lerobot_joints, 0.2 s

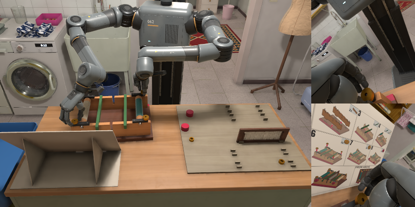R joints 74 62 -87 93 48 -68 95, 700 -278 129, 3 -3 -100, 82 -56 4, 28, tips 16 25 124, 25 69 124, 6 69 124, -13 41 58. L joints 77 38 -72 102 123 -78 -78, 407 -47 131, -3 -2 -100, 88 48 -4, 27, tips 18 -24 123, 25 -67 125, 6 -68 124, -13 -41 58. Torso joints 703. Base. Camera 1439 229 839, -79 -16 -60, -21 98 1
{"right_j1.pos": 74.3, "right_j2.pos": 62.1, "right_j3.pos": -86.9, "right_j4.pos": 92.5, "right_j5.pos": 48.5, "right_j6.pos": -68.4, "right_j7.pos": 95.0, "right_grip.pos": 29, "right_thumb_x.pos": 15.5, "right_thumb_y.pos": 24.7, "right_thumb_z.pos": 123.6, "right_index_x.pos": 25.5, "right_index_y.pos": 68.6, "right_index_z.pos": 124.5, "right_middle_x.pos": 5.6, "right_middle_y.pos": 68.8, "right_middle_z.pos": 124.1, "right_ring_x.pos": -13.3, "right_ring_y.pos": 40.7, "right_ring_z.pos": 57.7, "left_j1.pos": 77.2, "left_j2.pos": 38.3, "left_j3.pos": -72.2, "left_j4.pos": 101.7, "left_j5.pos": 122.5, "left_j6.pos": -78.0, "left_j7.pos": -78.1, "left_grip.pos": 28, "left_thumb_x.pos": 17.8, "left_thumb_y.pos": -24.4, "left_thumb_z.pos": 123.5, "left_index_x.pos": 25.4, "left_index_y.pos": -67.2, "left_index_z.pos": 124.5, "left_middle_x.pos": 5.6, "left_middle_y.pos": -67.6, "left_middle_z.pos": 124.3, "left_ring_x.pos": -13.3, "left_ring_y.pos": -40.7, "left_ring_z.pos": 58.0, "t1.pos": 702.6, "forward.pos": 0.0, "left.pos": 0.0, "turn_left.pos": 0.0}

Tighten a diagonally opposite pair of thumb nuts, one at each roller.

{"right_j1.pos": 73.5, "right_j2.pos": 67.8, "right_j3.pos": -87.9, "right_j4.pos": 95.5, "right_j5.pos": 49.2, "right_j6.pos": -53.7, "right_j7.pos": 79.3, "right_grip.pos": 34, "right_thumb_x.pos": 15.5, "right_thumb_y.pos": 22.2, "right_thumb_z.pos": 123.5, "right_index_x.pos": 25.4, "right_index_y.pos": 71.5, "right_index_z.pos": 124.4, "right_middle_x.pos": 5.6, "right_middle_y.pos": 70.1, "right_middle_z.pos": 124.1, "right_ring_x.pos": -13.3, "right_ring_y.pos": 41.4, "right_ring_z.pos": 57.0, "left_j1.pos": 75.8, "left_j2.pos": 47.4, "left_j3.pos": -74.1, "left_j4.pos": 112.8, "left_j5.pos": 116.9, "left_j6.pos": -60.7, "left_j7.pos": -56.8, "left_grip.pos": 33, "left_thumb_x.pos": 17.3, "left_thumb_y.pos": -21.8, "left_thumb_z.pos": 123.5, "left_index_x.pos": 25.3, "left_index_y.pos": -70.5, "left_index_z.pos": 124.4, "left_middle_x.pos": 5.6, "left_middle_y.pos": -70.6, "left_middle_z.pos": 124.2, "left_ring_x.pos": -13.2, "left_ring_y.pos": -41.0, "left_ring_z.pos": 57.7, "t1.pos": 703.7, "forward.pos": 0.0, "left.pos": 0.0, "turn_left.pos": 0.0}
